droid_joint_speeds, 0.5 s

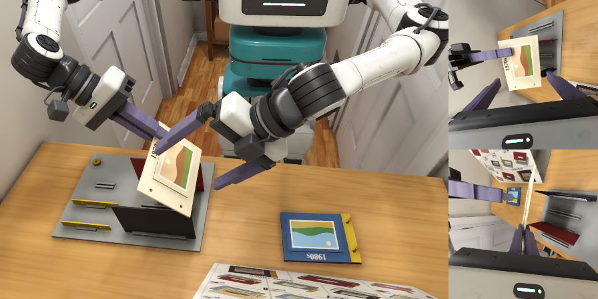R joints 111 62 -113 85 143 -74 14, 492 -238 225, 0 70 -72, 0 -72 -70, 6. L joints 94 2 -85 51 -58 62 43, 567 -169 243, 0 -72 -70, 0 70 -72, 128. Torso joints 374. Base. Camera 902 -75 686, -65 -7 -76, -8 100 -2

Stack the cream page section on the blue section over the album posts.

[0.00, 0.00, 0.00, 0.01, 0.00, 0.00, 0.00, 1.00, -0.02, -0.04, -0.01, -0.03, -0.01, -0.02, -0.01, 0.00, 0.000, 0.000, 0.000, 0.000]
